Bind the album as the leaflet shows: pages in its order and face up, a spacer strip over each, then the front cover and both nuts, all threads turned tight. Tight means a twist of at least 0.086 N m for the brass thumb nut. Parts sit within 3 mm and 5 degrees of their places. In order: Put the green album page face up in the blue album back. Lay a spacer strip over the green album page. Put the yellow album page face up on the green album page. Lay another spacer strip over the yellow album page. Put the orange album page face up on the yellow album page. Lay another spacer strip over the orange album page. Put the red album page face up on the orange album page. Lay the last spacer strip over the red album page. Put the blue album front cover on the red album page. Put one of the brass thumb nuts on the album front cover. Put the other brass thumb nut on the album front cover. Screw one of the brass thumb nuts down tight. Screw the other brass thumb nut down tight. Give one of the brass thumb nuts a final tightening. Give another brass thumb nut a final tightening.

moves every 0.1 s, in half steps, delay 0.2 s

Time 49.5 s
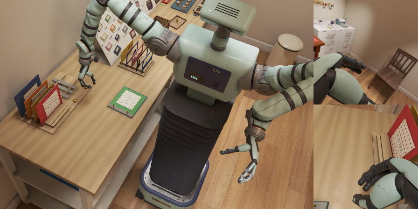C549 R452788525556582486426541446015t513526604i520555605m505553605e472675548 L586700368418544463455491589081t513510603i518411604m503411605e671651435

R427516532447550507500
R439516521451552511500
R446518511458554516500
R452520504461558518500
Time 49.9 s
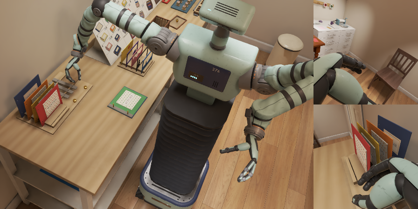C549 R432790533539566436409518463017t513525604i520554606m505555605e467693554 L586700369418544463455491589081t513510603i518411604m503411605e671651435

R455520496464560518500
R460520492467560517500
R466520489469558517500
R471520488473550515500
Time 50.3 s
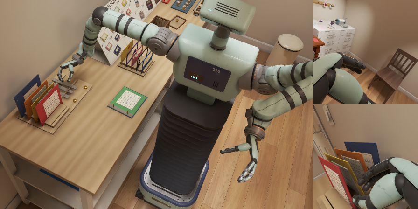C549 R418793533498546411400499502017t513525604i520554606m505555605e466707557 L586700369418544463455491589081t513510603i518411604m503411605e672651435

R479516489479540511500
R490510490485526506500
hold
hold
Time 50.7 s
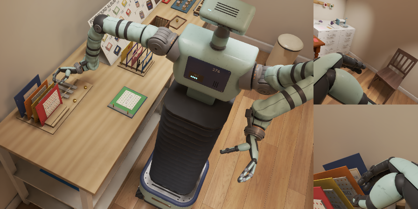C549 R410796531461526412408492538017t513525604i520554606m505555605e467719556 L586700369418544463455491589081t513510603i518411604m503411605e671651435

hold
hold
R503498500
R502500494
R499504474500502500500
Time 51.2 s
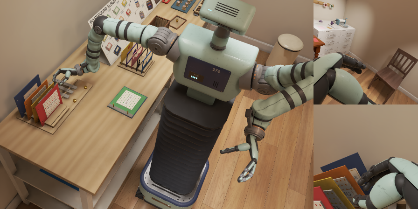C549 R410796531461526412408492539017t513525604i520554606m505555605e467720556 L586700369418544463454491589081t513510603i518411604m503411605e671651435

R496508456500504500500
R489510449500504500500
R484510452
R483510457
